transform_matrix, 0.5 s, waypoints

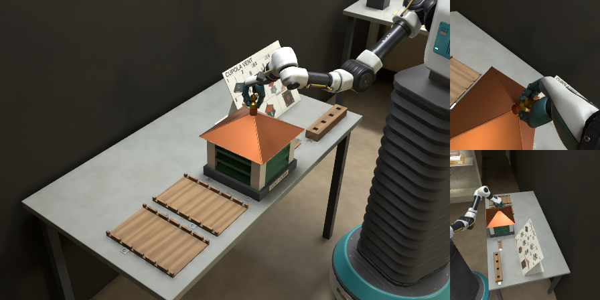R 614 -315 299, 0 0 -100, 33 -94 0, 18, tips 11 31 124, 23 63 125, 6 64 125, -10 42 56, -21 41 52. Base. Camera 1499 983 1222, -41 -70 -58, -86 50 1
matrix: 0.945 0.327 0.005 0.614 0.327 -0.945 0.003 -0.315 0.006 -0.001 -1.000 0.299; gripper: 0.018; thumb: 0.011 0.031 0.124; index: 0.023 0.063 0.125; middle: 0.006 0.064 0.125; ring: -0.010 0.042 0.056; little: -0.021 0.041 0.052
base: 0.000 0.000 0.000

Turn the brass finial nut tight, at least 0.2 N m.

matrix: 0.945 0.326 0.001 0.613 0.326 -0.945 0.003 -0.316 0.002 -0.003 -1.000 0.299; gripper: 0.024; thumb: 0.011 0.026 0.124; index: 0.024 0.067 0.125; middle: 0.006 0.069 0.126; little: -0.022 0.041 0.052
